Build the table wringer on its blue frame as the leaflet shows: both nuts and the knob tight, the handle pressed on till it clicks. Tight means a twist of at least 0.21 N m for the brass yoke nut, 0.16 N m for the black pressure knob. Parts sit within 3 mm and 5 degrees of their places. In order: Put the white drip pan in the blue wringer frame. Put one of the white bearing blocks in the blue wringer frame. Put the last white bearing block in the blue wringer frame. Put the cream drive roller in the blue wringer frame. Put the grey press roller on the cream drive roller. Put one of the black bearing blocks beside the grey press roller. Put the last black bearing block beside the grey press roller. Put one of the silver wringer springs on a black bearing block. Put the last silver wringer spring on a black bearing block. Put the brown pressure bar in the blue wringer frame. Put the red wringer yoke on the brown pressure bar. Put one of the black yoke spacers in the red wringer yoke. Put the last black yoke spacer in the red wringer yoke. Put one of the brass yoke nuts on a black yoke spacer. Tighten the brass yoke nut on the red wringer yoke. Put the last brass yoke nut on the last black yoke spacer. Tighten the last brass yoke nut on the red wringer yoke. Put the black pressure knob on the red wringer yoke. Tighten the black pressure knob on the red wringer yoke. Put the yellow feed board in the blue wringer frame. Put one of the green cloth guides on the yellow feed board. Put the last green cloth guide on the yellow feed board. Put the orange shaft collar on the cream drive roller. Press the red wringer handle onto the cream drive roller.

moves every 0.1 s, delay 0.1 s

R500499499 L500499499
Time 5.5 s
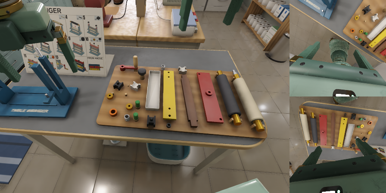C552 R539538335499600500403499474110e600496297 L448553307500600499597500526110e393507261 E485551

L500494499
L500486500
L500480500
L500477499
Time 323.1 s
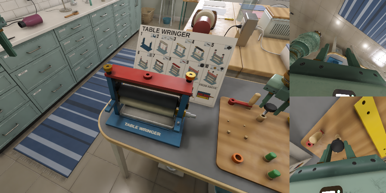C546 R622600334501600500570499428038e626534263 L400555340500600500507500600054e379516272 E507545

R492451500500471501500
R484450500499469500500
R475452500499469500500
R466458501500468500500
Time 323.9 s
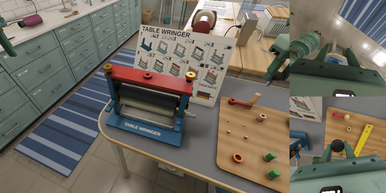C546 R598565335501600500599499515038e618515267 L400555340500600500507500600054e379516272 E507545

R448483501500469501500
R448483501500468501500
R448483501500468501500
R448483501500469501500
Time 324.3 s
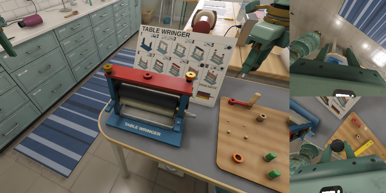C546 R574557335501600500580499560038e608509273 L400555340500600500507500600054e379516272 E507545

R448483501500469501500
R448483501500468500500
R448484501500468500500
R448484501500469501500
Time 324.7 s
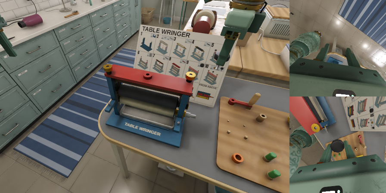C546 R551550336501600500542500591038e593504280 L400555340500600500507500600054e379516272 E507545

R448483501500469501500
R448483500500468501500
R448484501500468501500
R448486501500468501500
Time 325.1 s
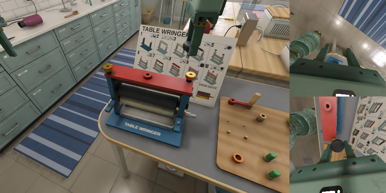C546 R528543336500600499494501600038e573500284 L400555340500600500507500600054e379516272 E507545

R449491501501469501500
R456506500501471500500
R466521500501473500500
R481527501500479501500
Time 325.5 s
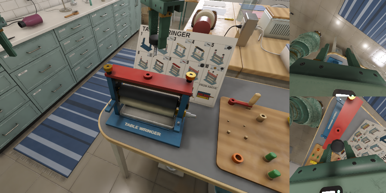C546 R507543337501600500449500586038e555502286 L400555340500600500507500600054e379516272 E507545

R493524500500485501500
R499514499
R500504499500498500500
hold
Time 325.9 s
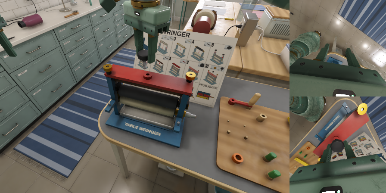C546 R503551337500600500434500575038e555505288 L400555340500600500507500600054e379516272 E507545

hold
R501499500
hold
hold
